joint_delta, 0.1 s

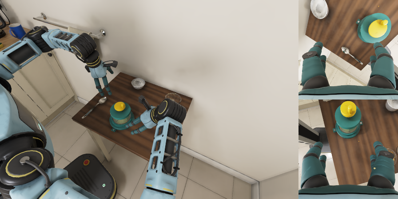R joints 68 78 -62 109 119 -79 28, 429 -245 162, 0 59 -81, 100 1 1, 112, tips 19 -66 131, 19 66 131, -19 66 131, -19 -66 131. L joints 99 19 -80 103 -94 100 -52, 444 9 210, 25 2 -97, -68 -71 -19, 112, tips 19 66 131, 19 -66 131, -19 -66 131, -19 66 131. Torso joints 631. Base. Camera 190 -484 679, 51 42 -75, 67 -74 3

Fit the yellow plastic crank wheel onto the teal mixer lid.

R500500500499500500499500t500499500i500500500m500500500 L509554505551485501493500i500500500m500500500r500500500 B500500500
